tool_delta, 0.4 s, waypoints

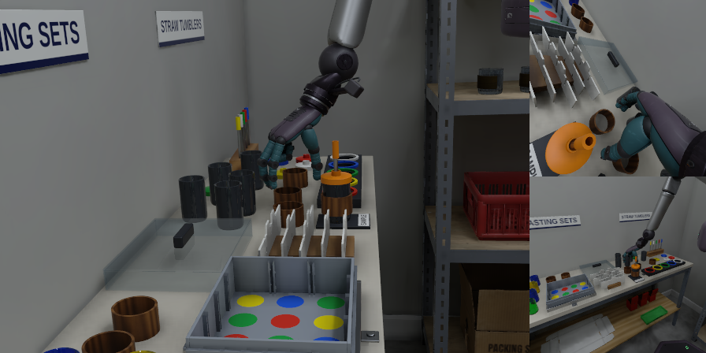R 41 299 1138, 1 100 0, -91 1 -41, 83, tips 15 -2 125, 23 95 125, 6 96 125, -10 40 66, -21 39 60. Base. Camera 385, -1 25 97, 100 5 0

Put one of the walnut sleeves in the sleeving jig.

R511523524500500499501t500501499m500500500r500500500l500500500
